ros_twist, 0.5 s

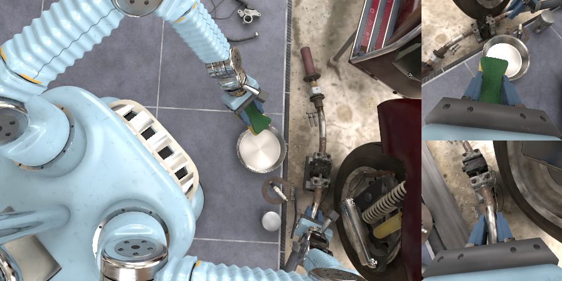R 445 -460 -26, 47 15 -87, 42 -90 8, 24. L 490 -109 93, 2 -60 -80, -100 -3 0, 41. Camera 269 -166 1101, 8 8 -99, 74 -67 0

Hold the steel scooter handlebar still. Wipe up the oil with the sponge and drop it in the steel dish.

right_twist: {linear: {x: 0.000, y: 0.000, z: 0.000}, angular: {x: 0.00, y: 0.00, z: 0.00}}
right_gripper: {position: 0.000}
left_twist: {linear: {x: -0.062, y: -0.134, z: -0.022}, angular: {x: 0.00, y: 0.00, z: 0.00}}
left_gripper: {position: 0.038}
